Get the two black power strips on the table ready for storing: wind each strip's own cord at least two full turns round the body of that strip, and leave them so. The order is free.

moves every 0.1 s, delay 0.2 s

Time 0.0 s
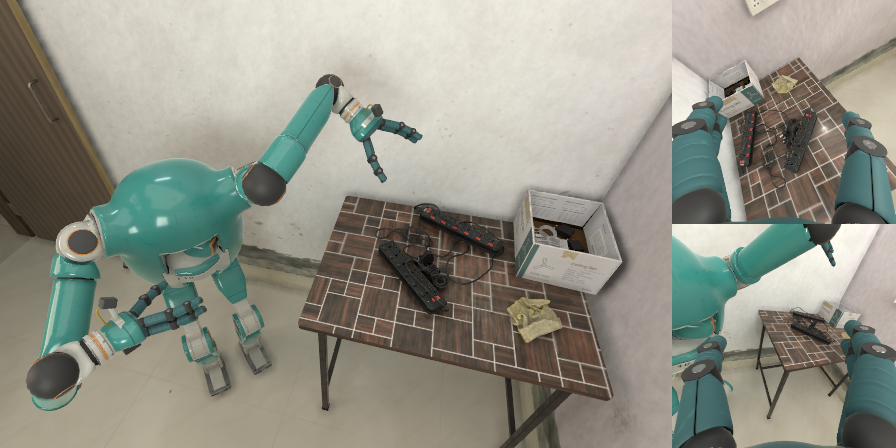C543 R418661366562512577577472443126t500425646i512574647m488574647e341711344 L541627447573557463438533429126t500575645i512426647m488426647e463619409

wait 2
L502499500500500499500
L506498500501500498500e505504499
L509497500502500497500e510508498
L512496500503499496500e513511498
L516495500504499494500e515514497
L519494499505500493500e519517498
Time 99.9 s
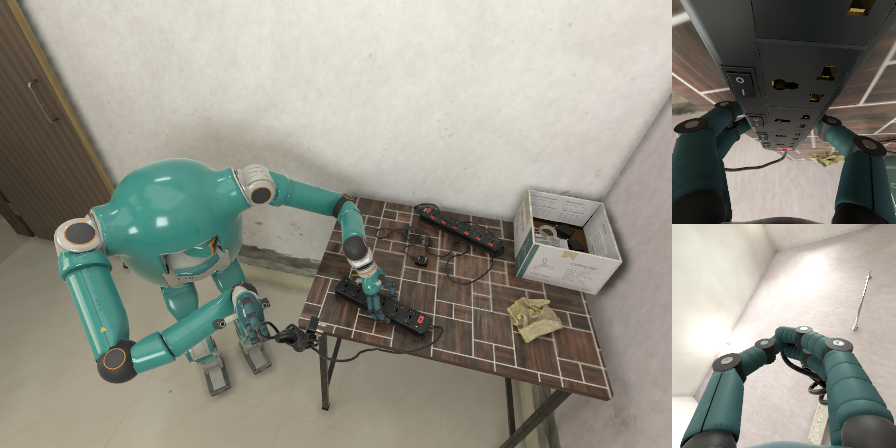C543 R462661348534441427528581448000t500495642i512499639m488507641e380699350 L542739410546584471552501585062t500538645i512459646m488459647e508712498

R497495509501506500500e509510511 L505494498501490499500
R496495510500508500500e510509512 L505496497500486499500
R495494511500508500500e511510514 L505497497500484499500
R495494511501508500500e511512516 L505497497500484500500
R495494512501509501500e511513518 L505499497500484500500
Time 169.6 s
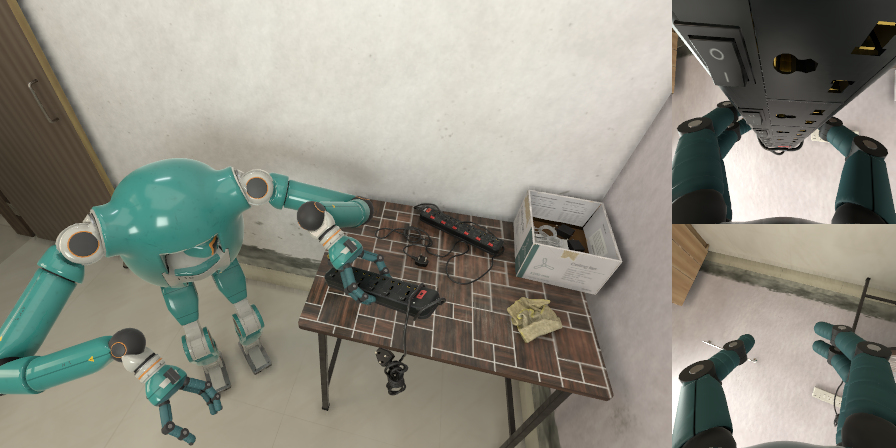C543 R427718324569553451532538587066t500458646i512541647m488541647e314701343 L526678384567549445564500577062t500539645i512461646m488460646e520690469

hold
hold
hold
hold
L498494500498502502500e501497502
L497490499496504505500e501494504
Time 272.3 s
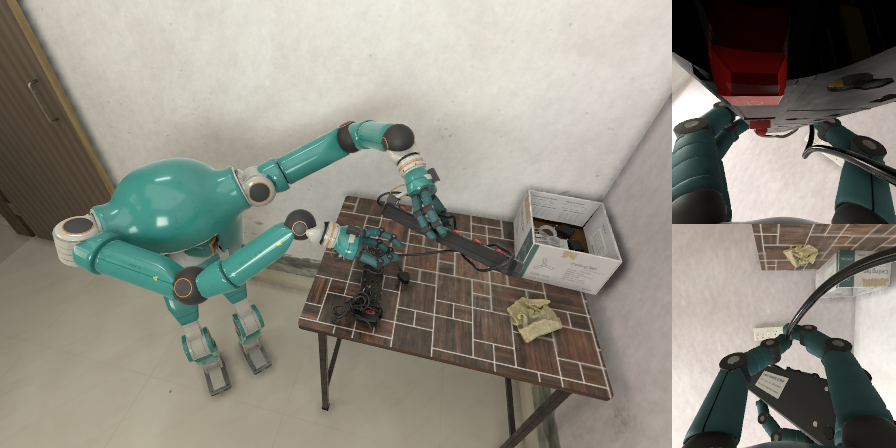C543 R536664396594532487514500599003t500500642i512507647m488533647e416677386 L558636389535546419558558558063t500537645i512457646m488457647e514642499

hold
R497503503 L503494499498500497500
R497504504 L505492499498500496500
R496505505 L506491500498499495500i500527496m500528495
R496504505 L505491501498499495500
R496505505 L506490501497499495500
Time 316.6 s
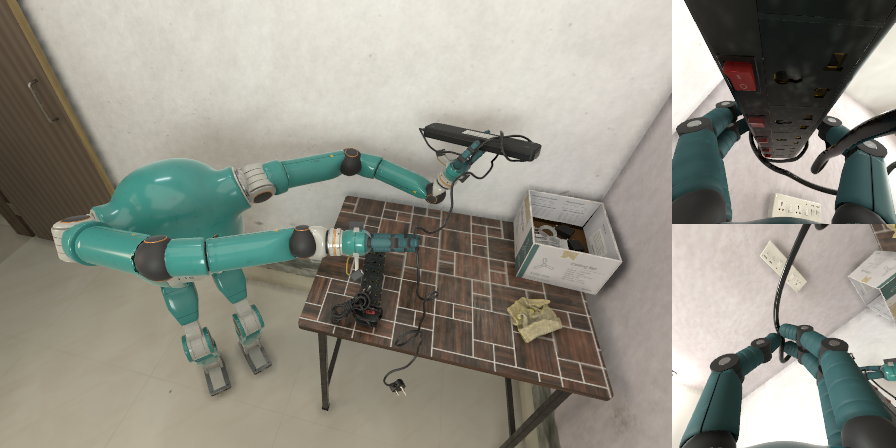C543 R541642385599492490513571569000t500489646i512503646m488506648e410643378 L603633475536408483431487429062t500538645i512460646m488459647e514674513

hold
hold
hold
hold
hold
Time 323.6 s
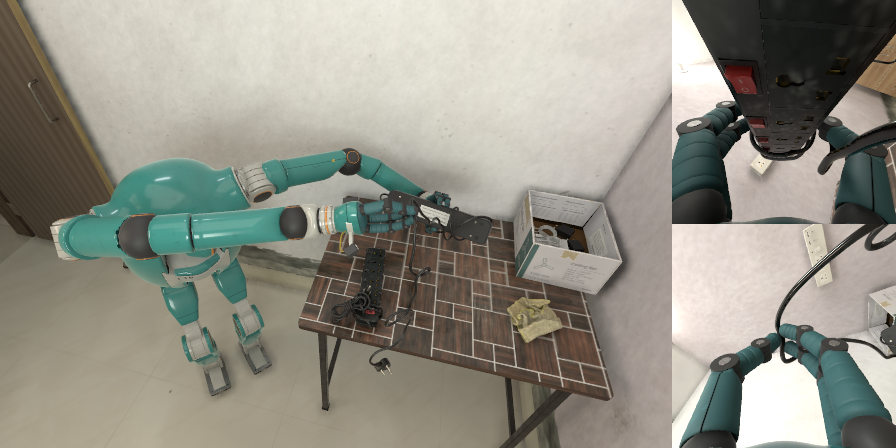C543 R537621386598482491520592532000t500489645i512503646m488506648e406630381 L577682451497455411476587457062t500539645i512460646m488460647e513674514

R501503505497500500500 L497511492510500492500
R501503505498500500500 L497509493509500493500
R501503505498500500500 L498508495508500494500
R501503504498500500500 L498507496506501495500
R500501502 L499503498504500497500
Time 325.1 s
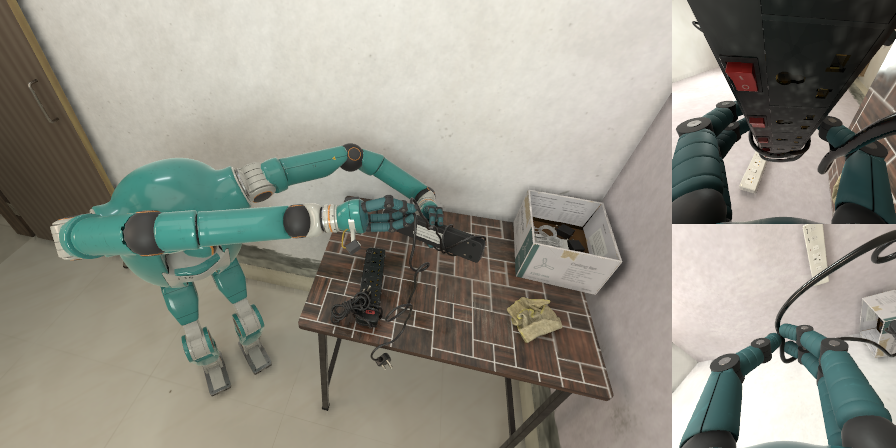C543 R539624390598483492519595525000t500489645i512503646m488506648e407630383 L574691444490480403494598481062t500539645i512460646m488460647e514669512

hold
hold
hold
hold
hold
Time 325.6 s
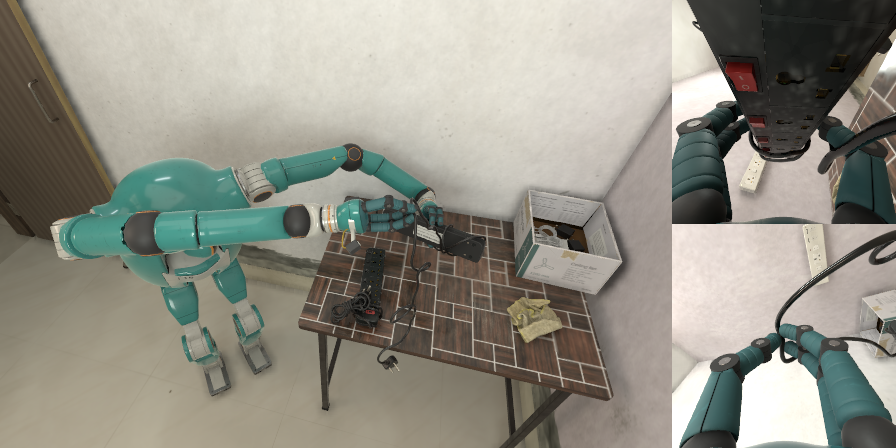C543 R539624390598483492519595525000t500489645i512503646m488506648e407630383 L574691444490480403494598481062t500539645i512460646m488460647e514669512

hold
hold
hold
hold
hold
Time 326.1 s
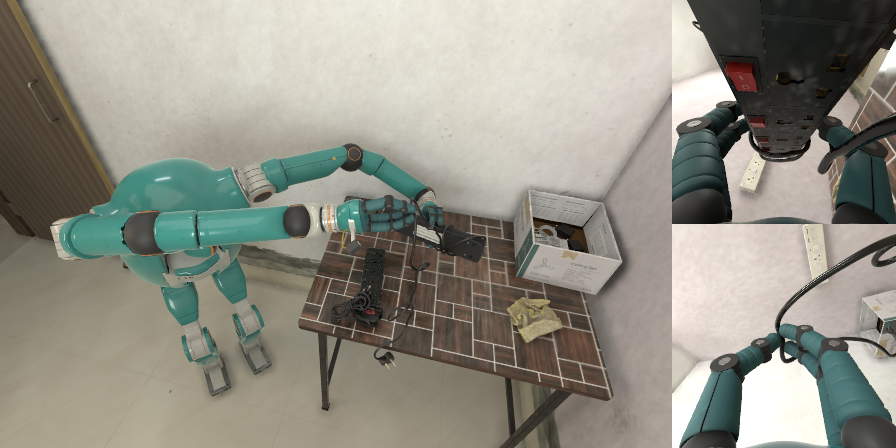C543 R539624390598483492519595525000t500489645i512503646m488506648e407630383 L574691444490480403494598481062t500539645i512460646m488460647e514669512

hold
hold
hold
hold
hold
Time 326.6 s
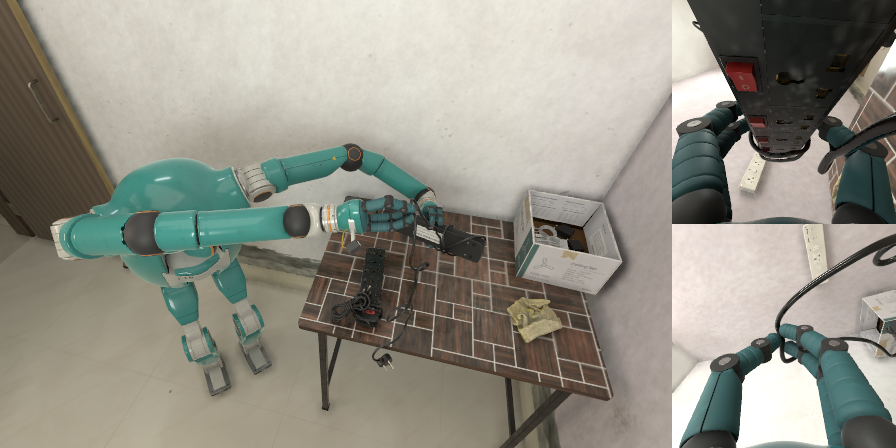C543 R539624390598483492519595525000t500489645i512503646m488506648e407630383 L574691444490480403494598481062t500539645i512460646m488460647e514669512

hold
hold
hold
hold
hold
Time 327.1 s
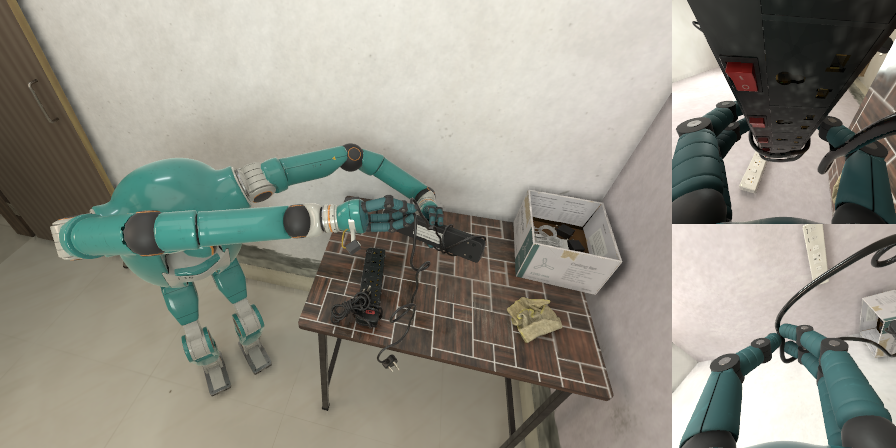C543 R539624390598483492519595525000t500489645i512503646m488506648e407630383 L574691444490480403494598481062t500539645i512460646m488460647e514669512

hold
hold
hold
hold
hold
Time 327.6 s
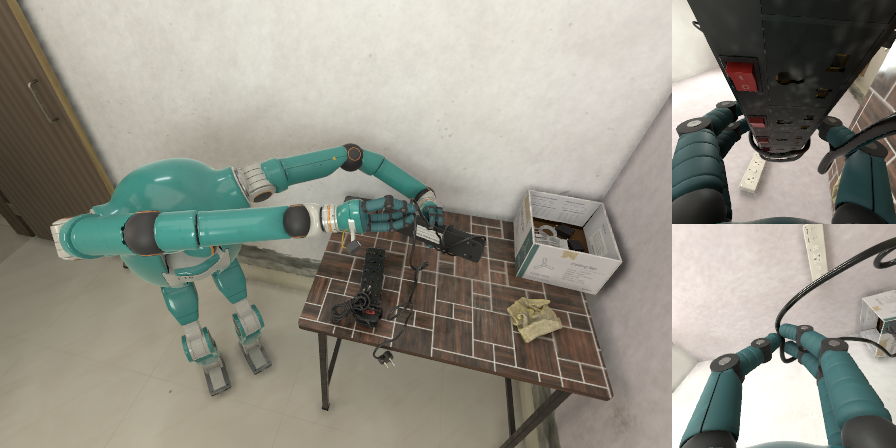C543 R539624390598483492519595525000t500489645i512503646m488506648e407630383 L574691444490480403494598481062t500539645i512460646m488460647e514669512

hold
hold
hold
hold
hold
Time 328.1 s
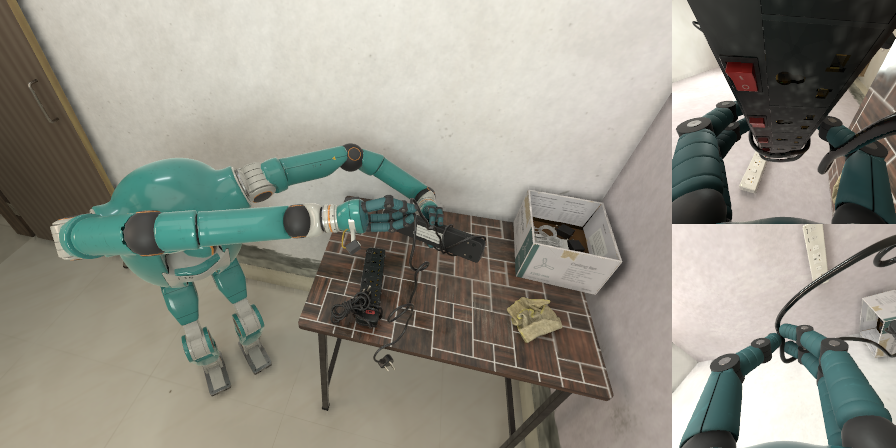C543 R539624390598483492519595525000t500489645i512503646m488506648e407630383 L574691444490480403494598481062t500539645i512460646m488460647e514669512

hold
hold
hold
hold
hold
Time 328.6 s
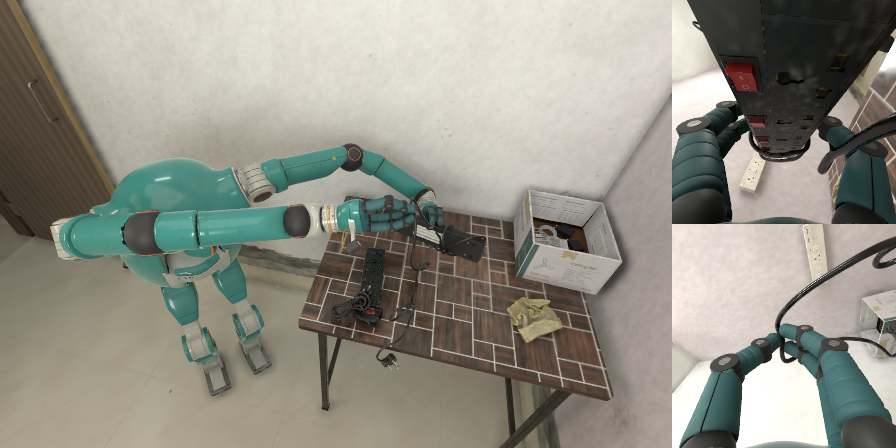C543 R539624390598483492519595525000t500489645i512503646m488506648e407630383 L574691444490480403494598481062t500539645i512460646m488460647e514669512

hold
hold
hold
hold
hold
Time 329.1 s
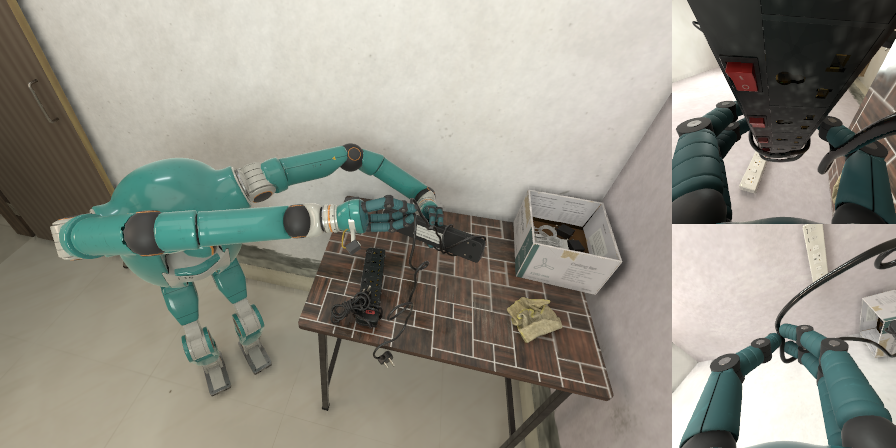C543 R539624390598483492519595525000t500489645i512503646m488506648e407630383 L574691444490480403494598481062t500539645i512460646m488460647e514669512

hold
hold
hold
hold
hold
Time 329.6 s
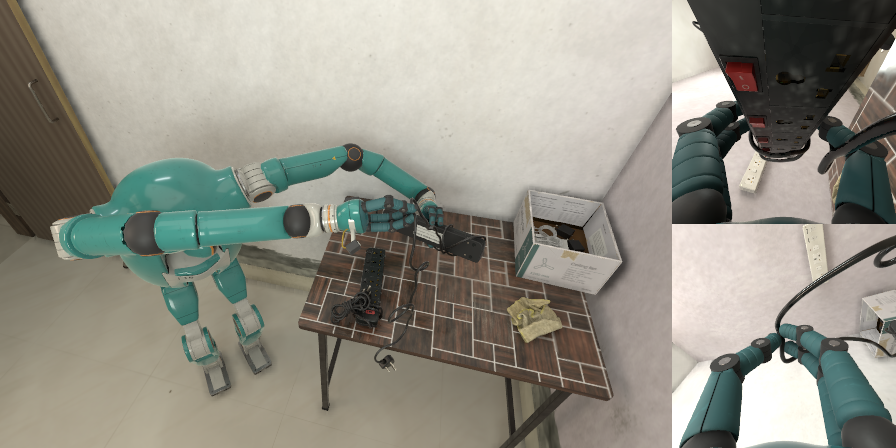C543 R539624390598483492519595525000t500489645i512503646m488506648e407630383 L574691444490480403494598481062t500539645i512460646m488460647e514669512

hold
hold
hold
hold
hold
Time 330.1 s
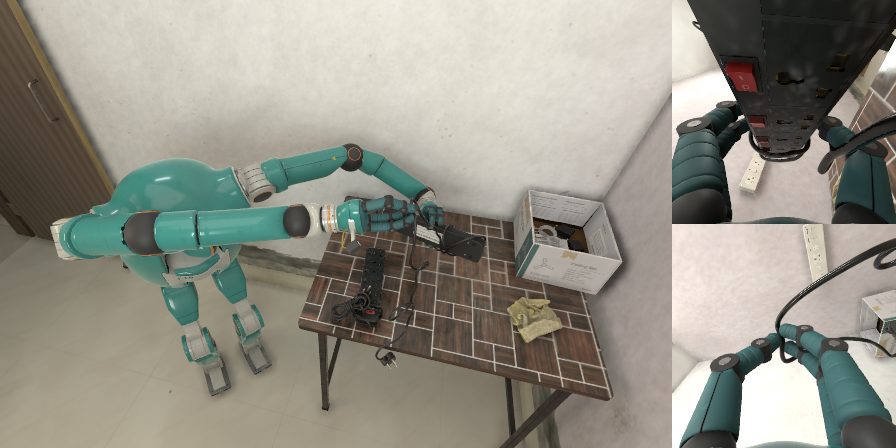C543 R539624390598483492519595525000t500489645i512503646m488506648e407630383 L574691444490480403494598481062t500539645i512460646m488460647e514669512

hold
hold
hold
hold
hold
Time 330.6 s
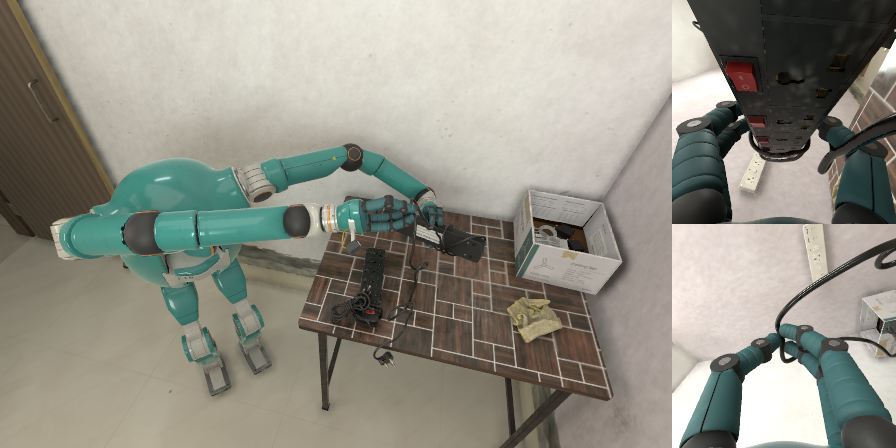C543 R539624390598483492519595525000t500489645i512503646m488506648e407630383 L574691444490480403494598481062t500539645i512460646m488460647e514669512

hold
hold
hold
hold
hold
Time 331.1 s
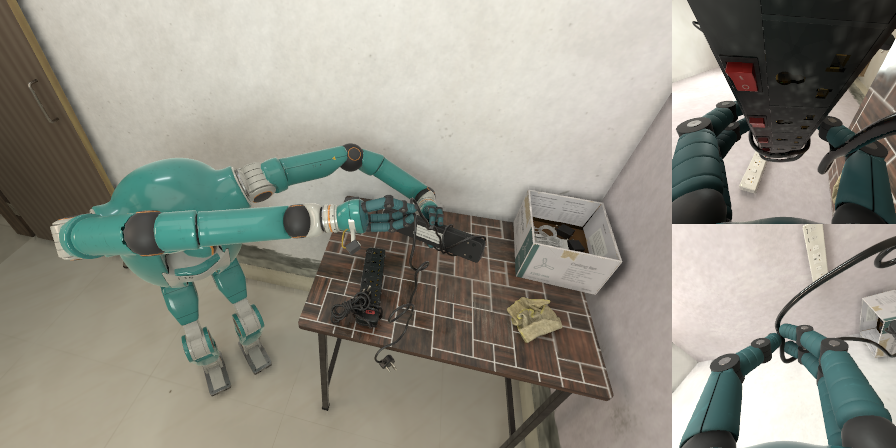C543 R539624390598483492519595525000t500489645i512503646m488506648e407630383 L574691444490480403494598481062t500539645i512460646m488460647e514669512

hold
hold
hold
hold
hold
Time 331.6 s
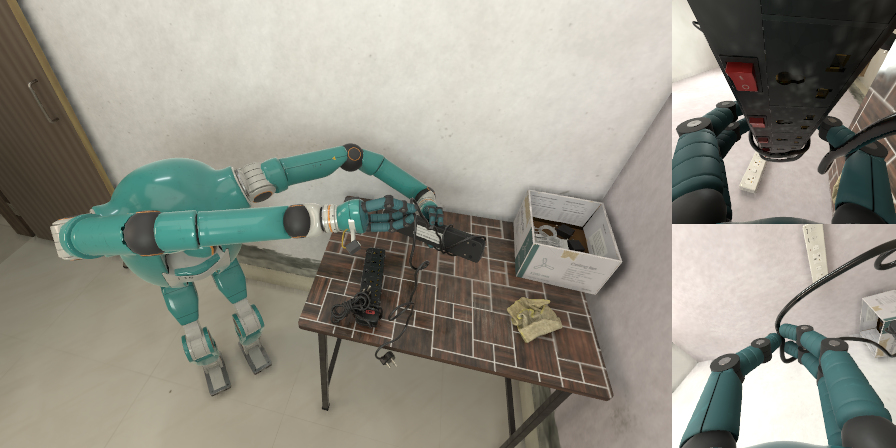C543 R539624390598483492519595525000t500489645i512503646m488506648e407630383 L574691444490480403494598481062t500539645i512460646m488460647e514669512

hold
hold
hold
hold
hold
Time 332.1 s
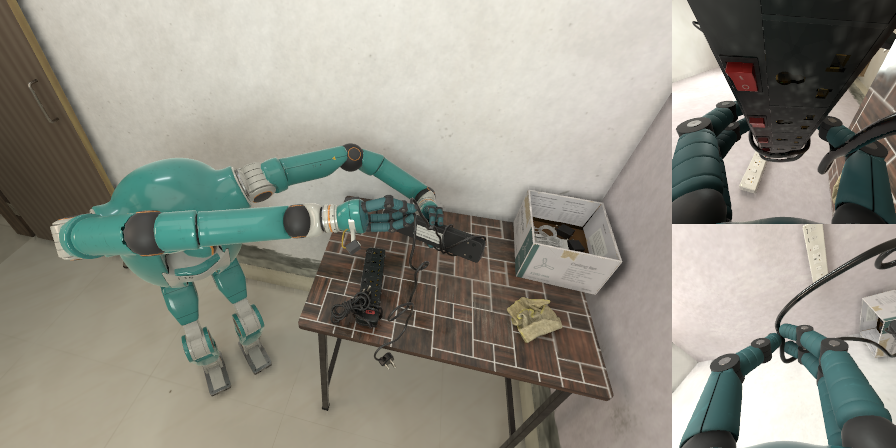C543 R539624390598483492519595525000t500489645i512503646m488506648e407630383 L574691444490480403494598481062t500539645i512460646m488460647e514669512

hold
hold
hold
hold
hold
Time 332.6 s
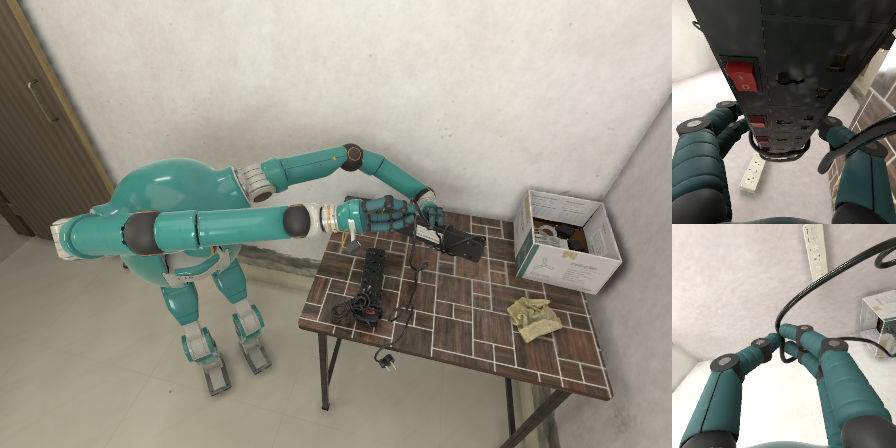C543 R539624390598483492519595525000t500489645i512503646m488506648e407630383 L574691444490480403494598481062t500539645i512460646m488460647e514669512

hold
hold
hold
hold
R500500502501499500500 L500501498503500498500
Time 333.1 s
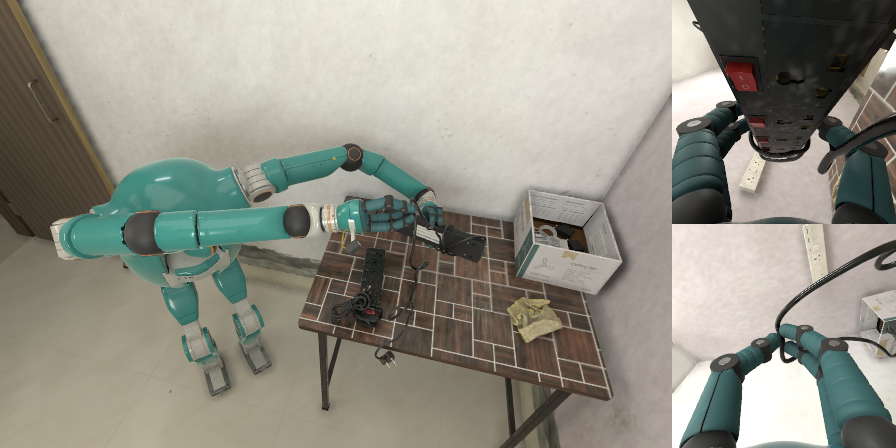C543 R539624390598483492519595525000t500489645i512503646m488506648e407630383 L574691444490480403494598481062t500539645i512460646m488460647e514669512

R500500503504498500500 L500502495506501496500
R500501504505498500500 L500503494507501495500
R500502505506498500500 L501503494508500494500
R500502507507498500500 L501503495509500493500
R500503508507498500500 L501504495510501492500
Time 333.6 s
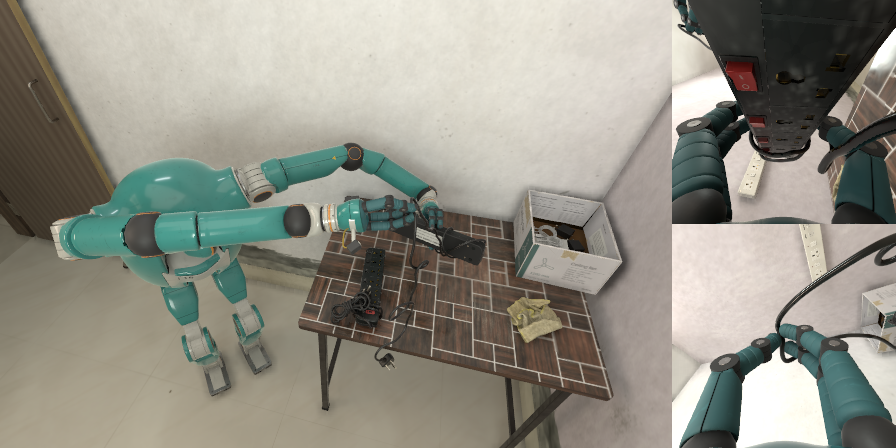C543 R539624391598483493518594530000t500489645i512503646m488506648e407631383 L574693442488487402499599487062t500539645i512460646m488460647e515667511

R501504508508498500500 L502504496511501492500
R502504508509497500500 L503503496512501491500
R501503509508497500500 L503503497512501491500
R501503509508497500500 L503502498511501491500
R501504509510497500500 L504502500512501490500
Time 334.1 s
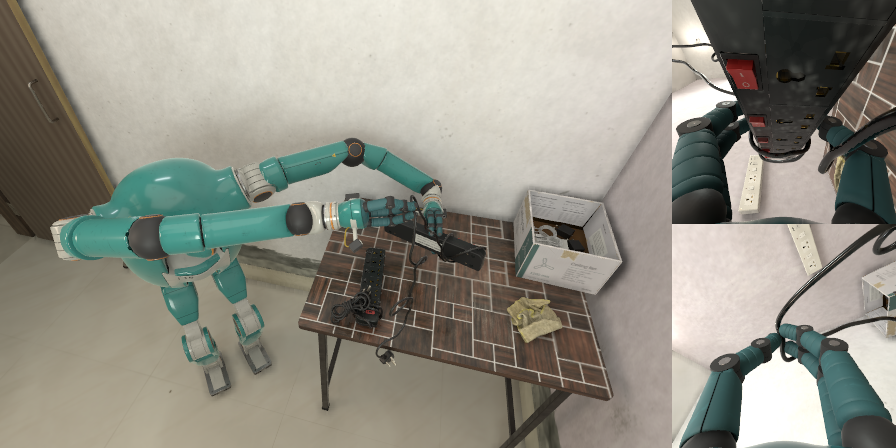C543 R540626395599484495517589543000t500489645i512503646m488506648e409634383 L575695440486505401513599503062t500539645i512460646m488460647e515661507

R501504509510497500500 L504501501512501490500
R500503509511497500500 L504499501512501491500
R500502509511497501500 L505498502512500491500
R500502509511497501500 L506497504512500490500
R500502509511497500500e502503502 L506496504512501490500
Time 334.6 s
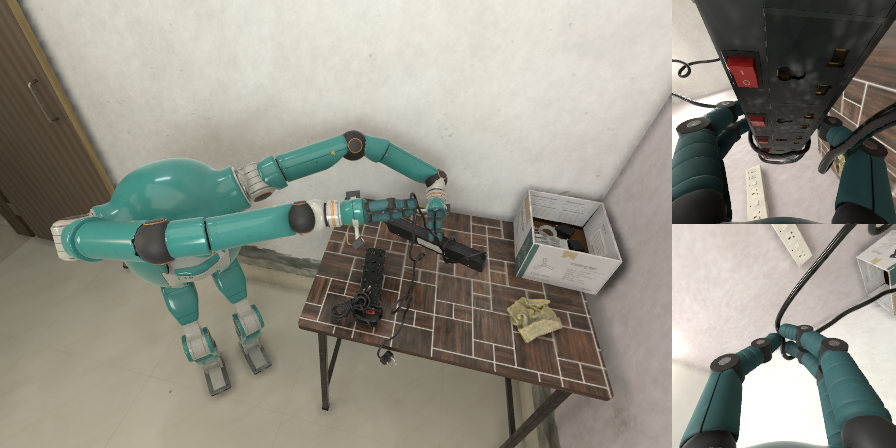C543 R541629401599485498513579560000t500489645i512503646m488506648e410637383 L577697439487531406533591525062t500539645i512460646m488460646e515651501

R500503508511497500500 L507495505512500490500
R500501509511497500500 L508494505511500489500
R500502508512497500500 L509493505511501489500
R500503508511497500500 L510493504510500488500
R500503508510498501500 L511493503510500488500
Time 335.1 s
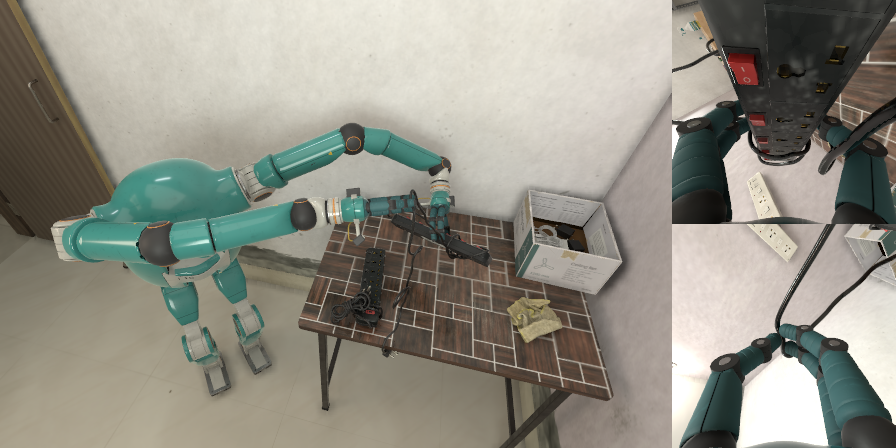C543 R541630405599486500509564576000t500489645i512503646m488507648e411639384 L581695442495552414550575542062t500539645i512460646m488460646e513639491

R500503508509498501500 L511492503509501488500
R501503507508498500500 L512492503509501488500
R501504506508498500500 L513492502508501488500
R501504506508498500500 L513492501508501488500
R501504506508498501500 L513492501507501489500
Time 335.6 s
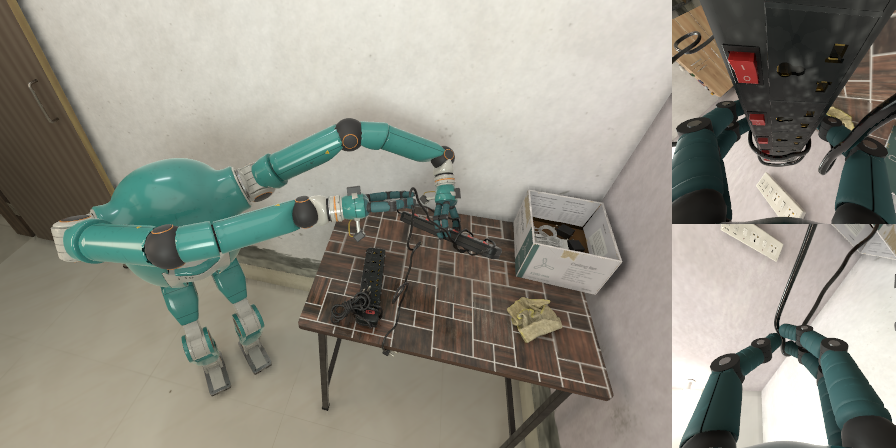C543 R542633410599487502505549587000t500489645i512503646m488506648e413643385 L587692444507565424566554552062t500539645i512460646m488460646e511633486

R502503506507498501500 L512492501506501490500
R502504506506498500500 L511493501505500491500
R501504505505499500500 L510493501505500492500
R501502502505499500500 L507494500504501493500
R500500502 L504496500
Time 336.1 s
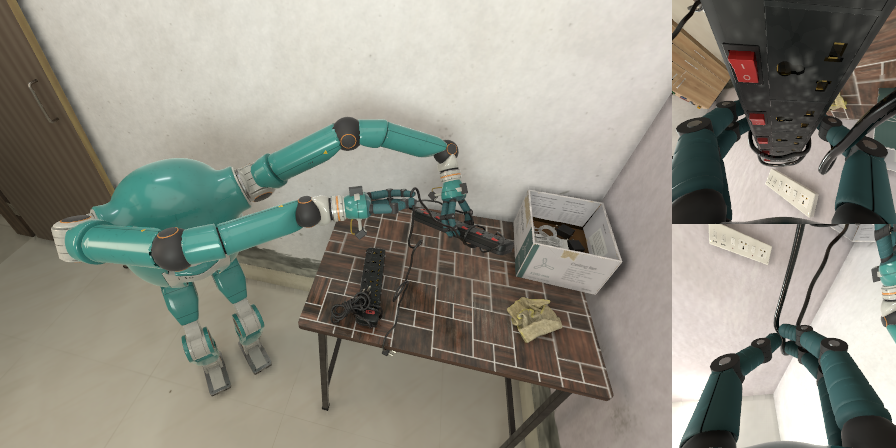C543 R543635413599488503501537593000t500489645i512503646m488506648e414647386 L595688444519570432576533555062t500539645i512460646m488460646e510631483

hold
L500499500501499500500
hold
hold
hold
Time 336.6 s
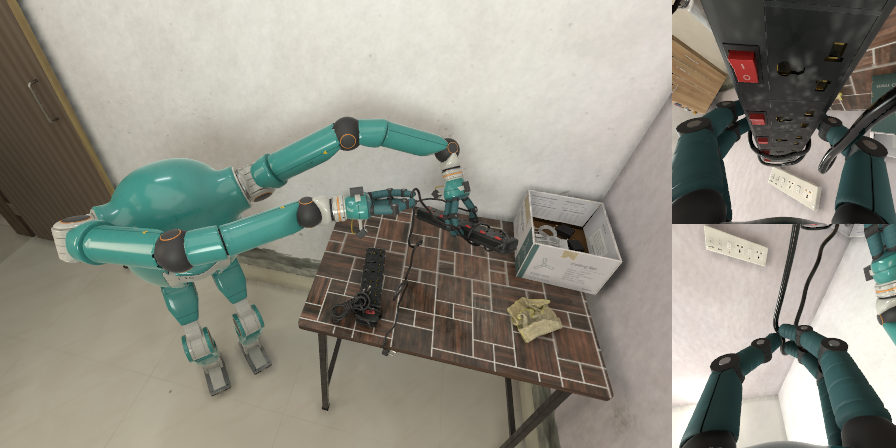C543 R543636414599488504500532595000t500489645i512503646m488506648e415648387 L597687444523571434579526556062t500539645i512460646m488460646e510630482

hold
hold
R498498494497501500500 L498497497500500501500
R497497488494502499500 L496496495500500502500
R496496484491503499500 L495495493501500503500
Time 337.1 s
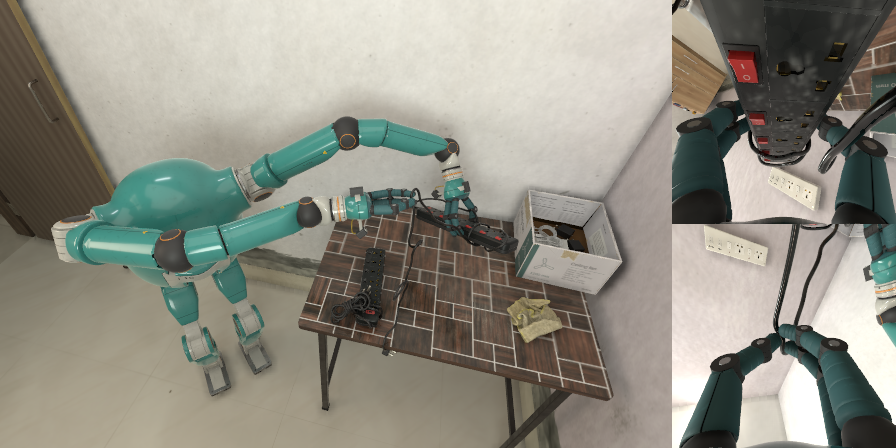C543 R543636414599488504500533595000t500489645i512503646m488506648e415648387 L597687444523572434579526556062t500539645i512460646m488460646e510630482

R495496483490504499500 L494494492501500504500
R494494482489504499500 L494492491501500504500
R494494479488504499500 L494491490501500504500
R494492478487505499500 L493490488500500504500
R494491478487505499500 L493488487499500504500
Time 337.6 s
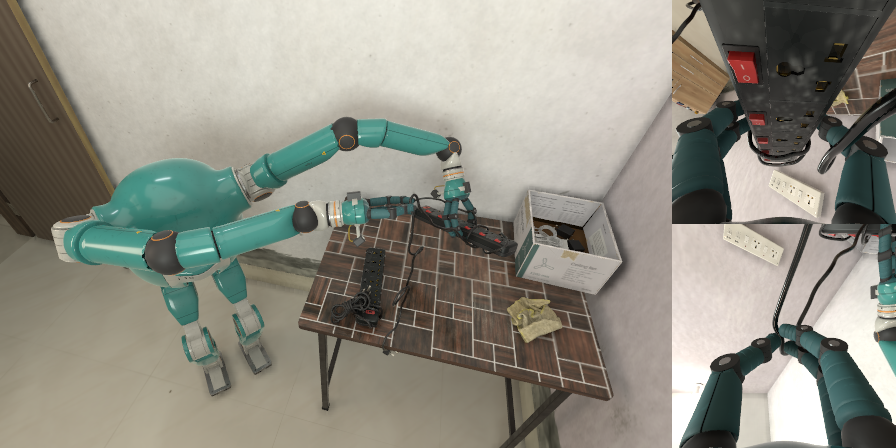C543 R541634406599488500506548588000t500489645i512503646m488506648e412644382 L594684440519573434577531556062t500539645i512460646m488460646e509629479

R493488478487505498500 L494484487499500503500
R493486478486505498500 L495482486498500502500
R492484480486505498500 L494481484497500502500
R492482483486505498500 L494480485497500502500
R493478487486504498500 L494479485497500502500
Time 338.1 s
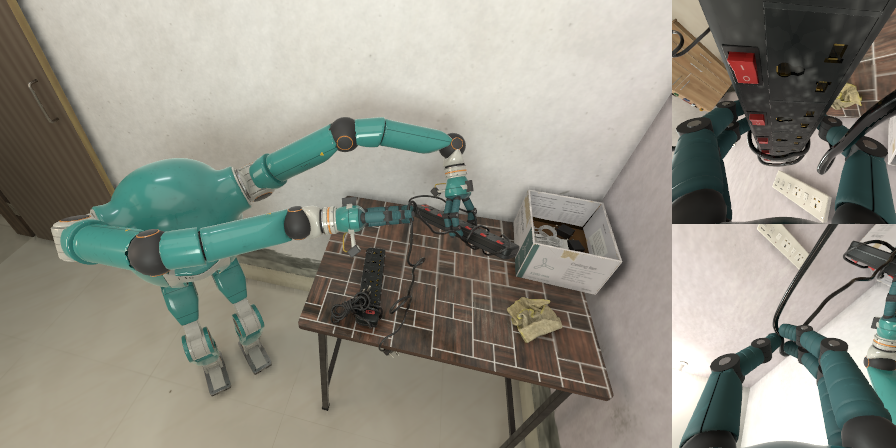C543 R538629393599485494515568572000t500489645i512503646m488506648e408638377 L591677433514573433575537555062t500539645i512460646m488460646e508627476

R493476491487504498500 L493480486497501502500
R494476496488503497500e494483505 L493483488498501501500
R496477500490502497500e496486506 L494486491498501500500
R497479502491502498500 L494488492498502500500
R497482503492502498500 L494490493
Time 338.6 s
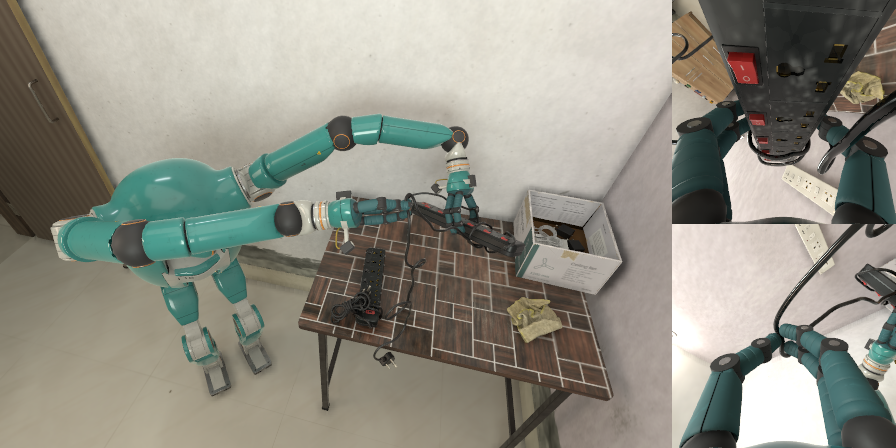C543 R534617387597479491522583551000t500489645i512504646m488506648e404630377 L587667425510569429574542552062t500539645i512460646m488460646e506625474

R498485504493501498500 L495492495499501501500
R498486504495501498500 L496493496499501501500
R499492503497501499500 L498496498
hold
hold
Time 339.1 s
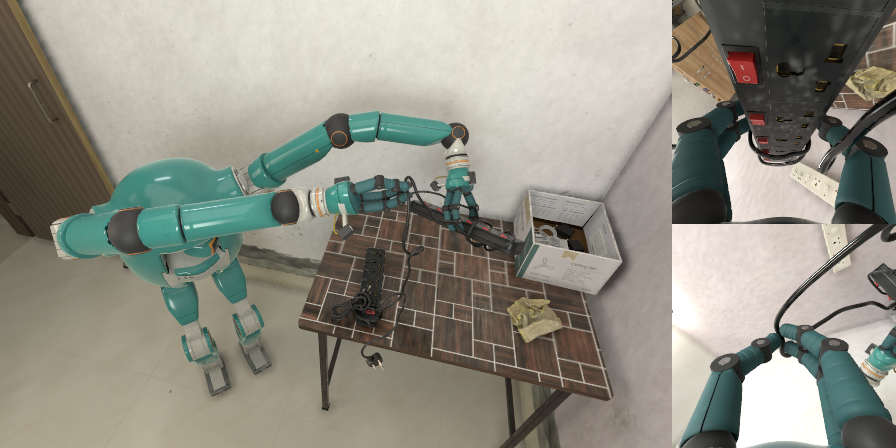C543 R533607388596475492526589538000t500489645i512504646m488506648e403625380 L584662421508567426575544549062t500539645i512460646m488460646e505623473

hold
hold
hold
hold
hold
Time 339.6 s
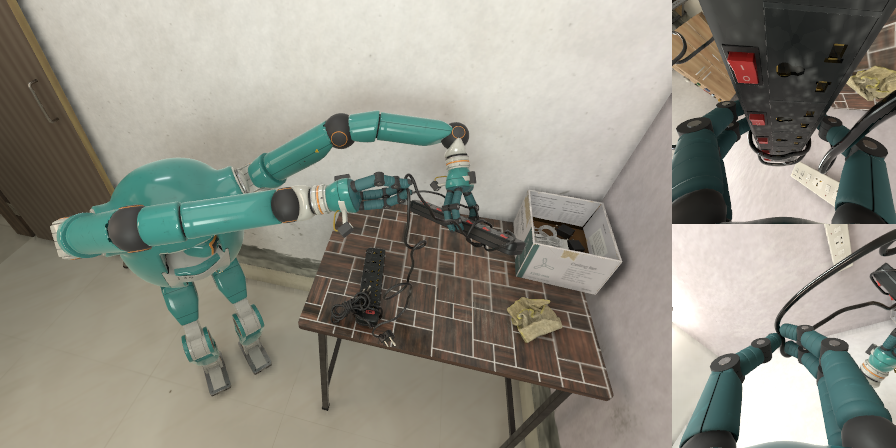C543 R533607389596475492527589537000t500489645i512504646m488506648e403625381 L584662421508567426575544548062t500539645i512460646m488460646e505623473

hold
hold
hold
hold
hold
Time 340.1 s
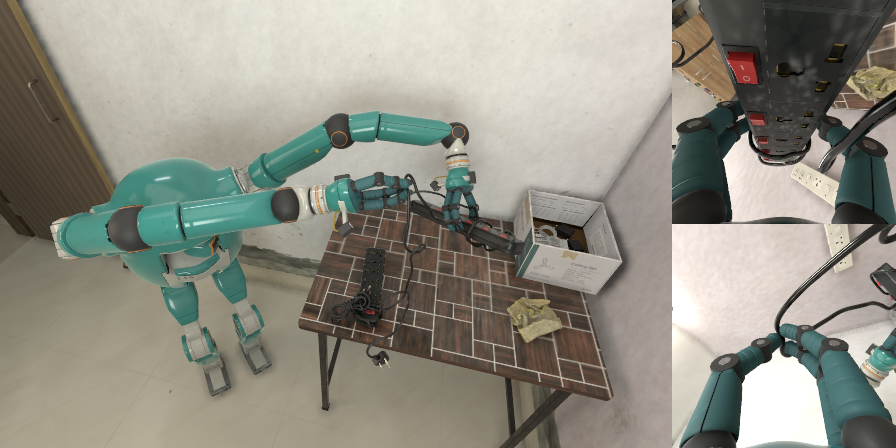C543 R533607389596475492527589537000t500489645i512504646m488506648e403625381 L584662421508567426575544548062t500539645i512460646m488460646e505623473

hold
hold
hold
hold
hold
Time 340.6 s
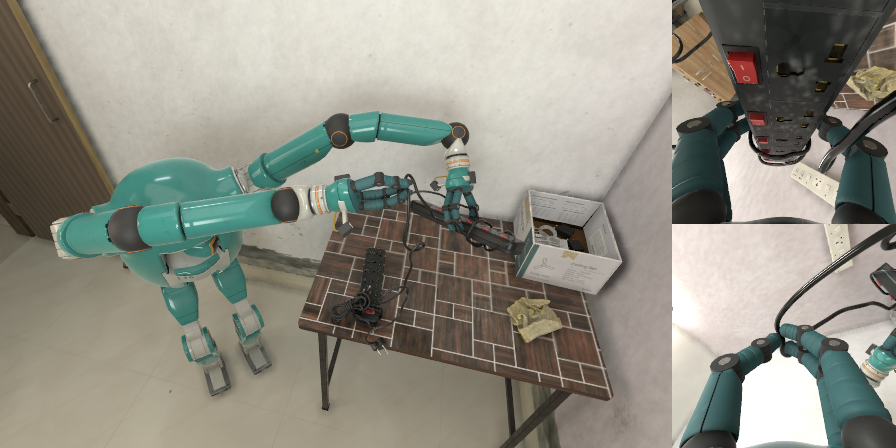C543 R533607389596475492527589537000t500489645i512504646m488506648e403625381 L584662421508567426575544548062t500539645i512460646m488460646e505623473

hold
hold
hold
hold
hold
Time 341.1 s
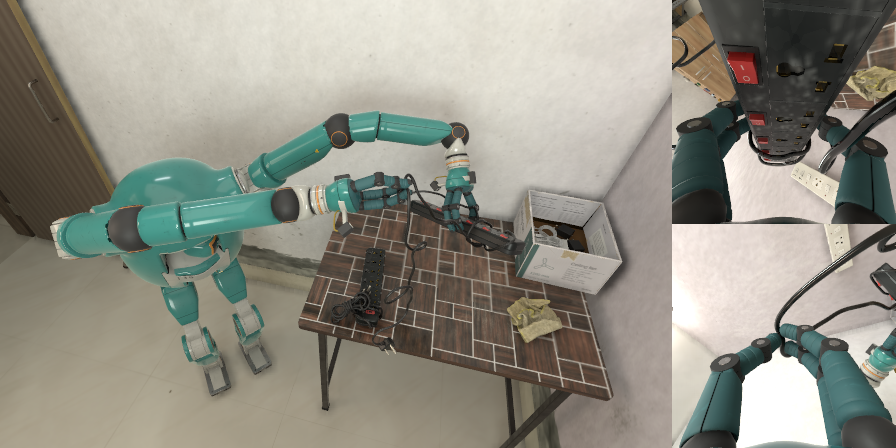C543 R533607389596475492527589537000t500489645i512504646m488506648e403625381 L584662421508567426575544548062t500539645i512460646m488460646e505623473

hold
hold
hold
hold
hold
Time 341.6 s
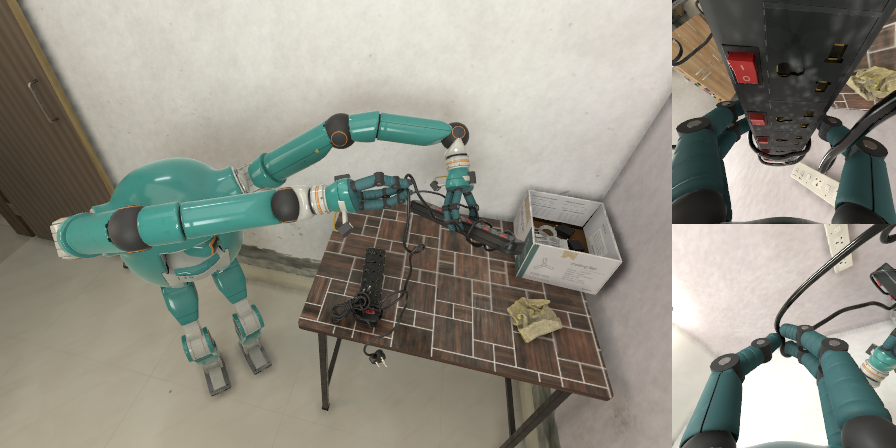C543 R533607389596475492527589537000t500489645i512504646m488506648e403625381 L584662421508567426575544548062t500539645i512460646m488460646e505623473

hold
hold
hold
hold
hold
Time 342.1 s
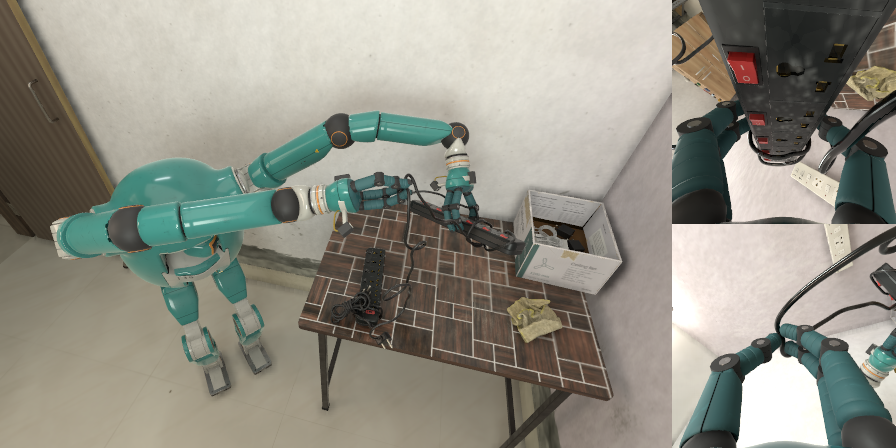C543 R533607389596475492527589537000t500489645i512504646m488506648e403625381 L584662421508567426575544548062t500539645i512460646m488460646e505623473

hold
hold
hold
hold
hold
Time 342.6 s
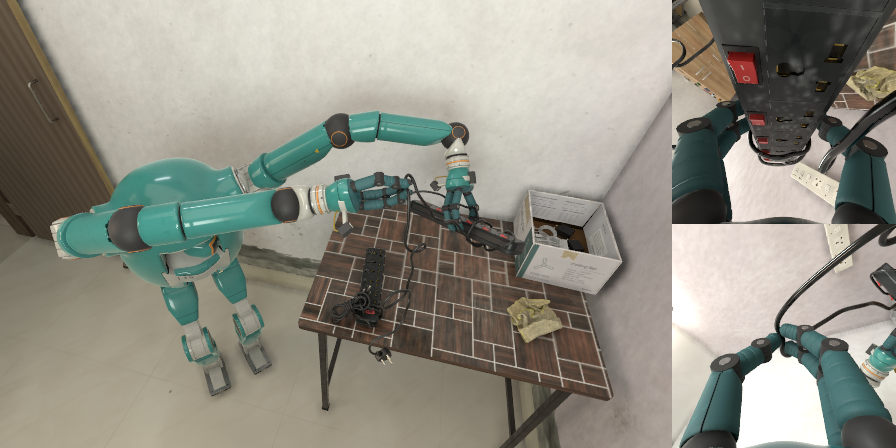C543 R533607389596475492527589537000t500489645i512504646m488506648e403625381 L584662421508567426575544548062t500539645i512460646m488460646e505623473

hold
hold
hold
hold
hold
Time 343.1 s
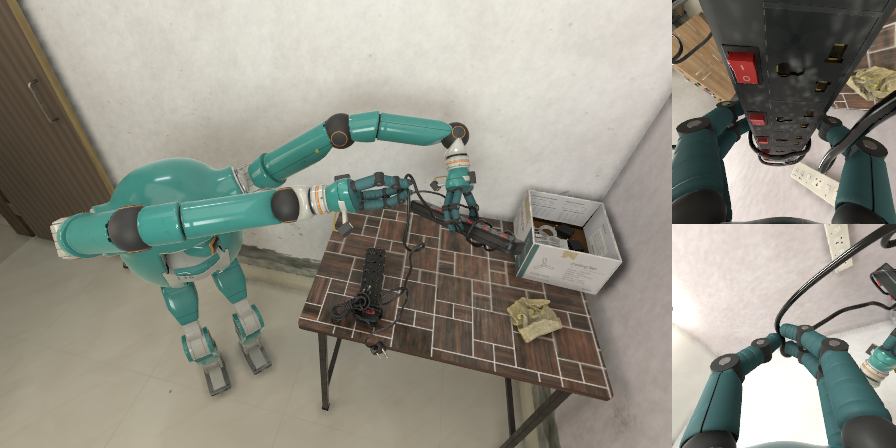C543 R533607389596475492527589537000t500489645i512504646m488506648e403625381 L584662421508567426575544548062t500539645i512460646m488460646e505623473

hold
hold
hold
hold
hold
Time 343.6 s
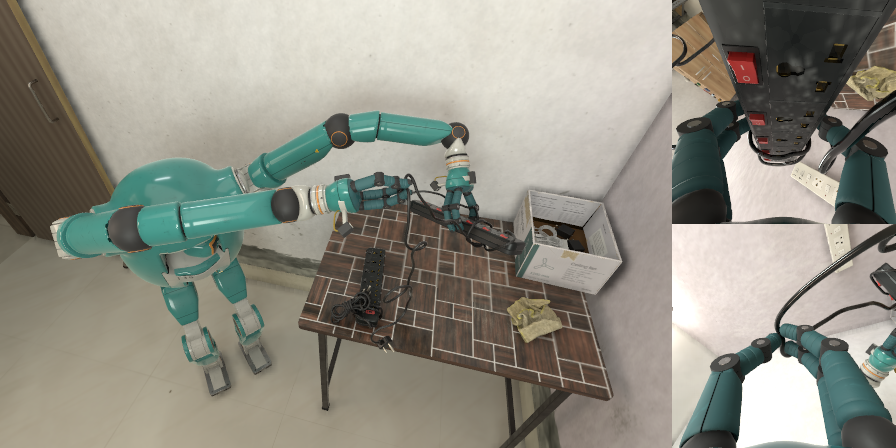C543 R533607389596475492527589537000t500489645i512504646m488506648e403625381 L584662421508567426575544548062t500539645i512460646m488460646e505623473

hold
hold
hold
hold
hold
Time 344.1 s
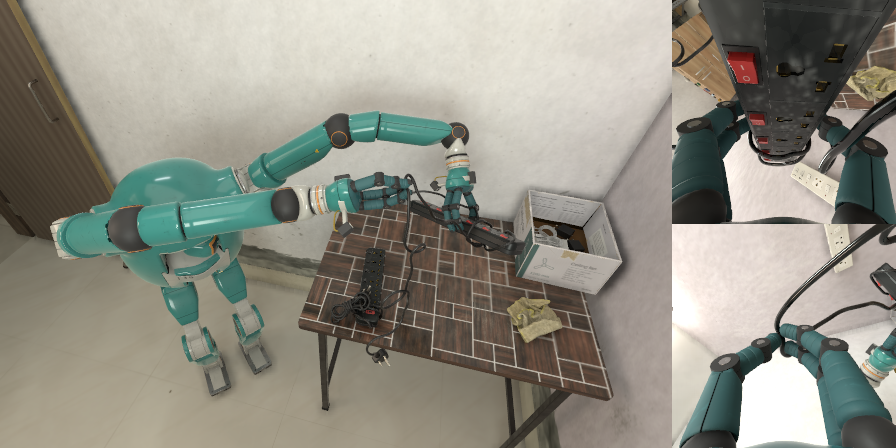C543 R533607389596475492527589537000t500489645i512504646m488506648e403625381 L584662421508567426575544548062t500539645i512460646m488460646e505623473

hold
hold
hold
hold
hold
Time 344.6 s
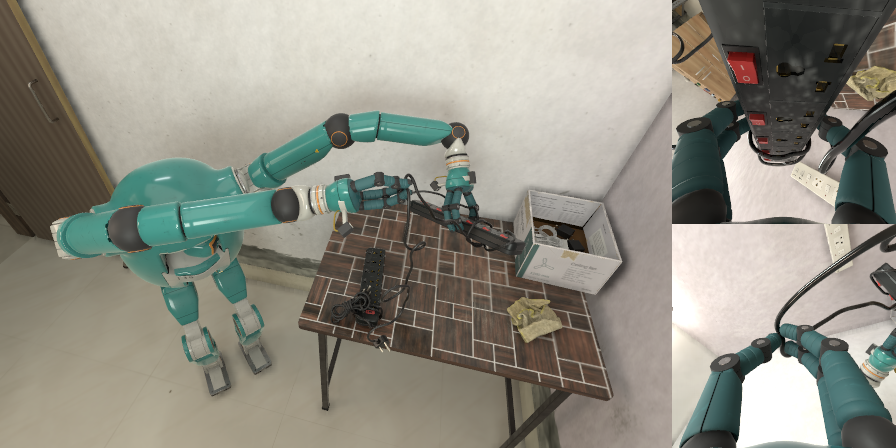C543 R533607389596475492527589537000t500489645i512504646m488506648e403625381 L584662421508567426575544548062t500539645i512460646m488460646e505623473

hold
hold
hold
hold
hold
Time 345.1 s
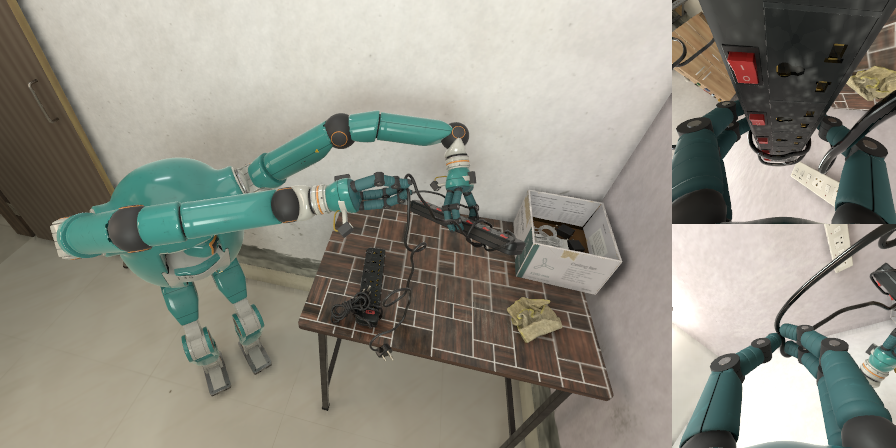C543 R533607389596475492527589537000t500489645i512504646m488506648e403625381 L584662421508567426575544548062t500539645i512460646m488460646e505623473

hold
hold
hold
hold
hold
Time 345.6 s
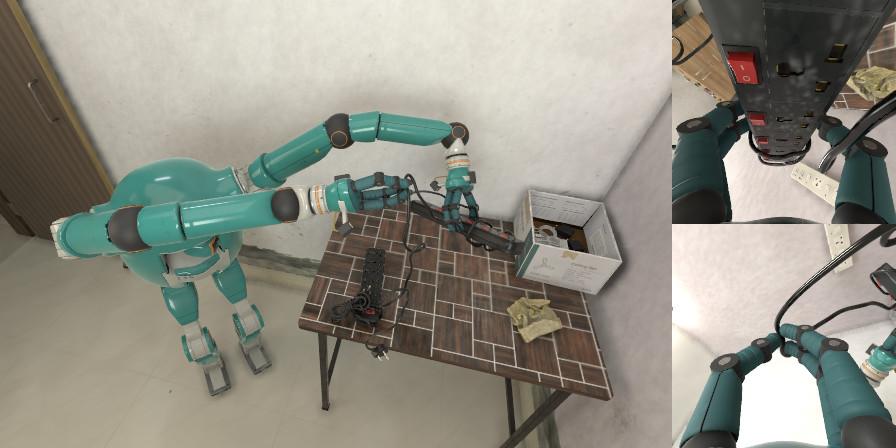C543 R533607389596475492527589537000t500489645i512504646m488506648e403625381 L584662421508567426575544548062t500539645i512460646m488460646e505623473

hold
hold
hold
hold
hold
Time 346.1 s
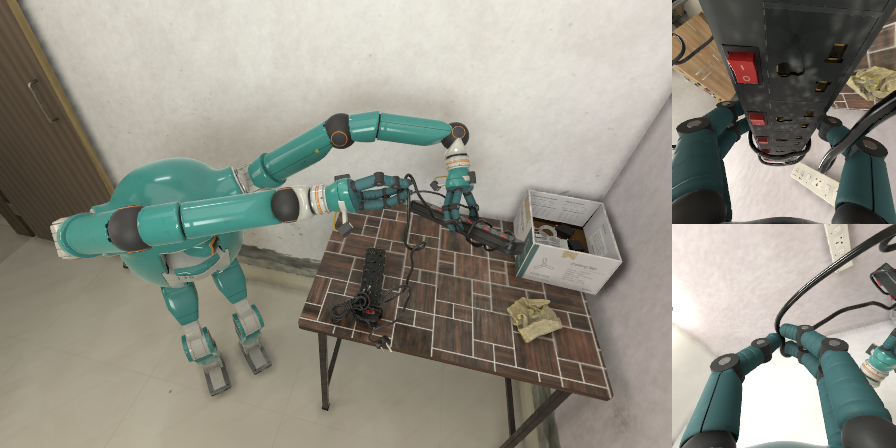C543 R533607389596475492527589537000t500489645i512504646m488506648e403625381 L584662421508567426575544548062t500539645i512460646m488460646e505623473

hold
hold
hold
hold
hold
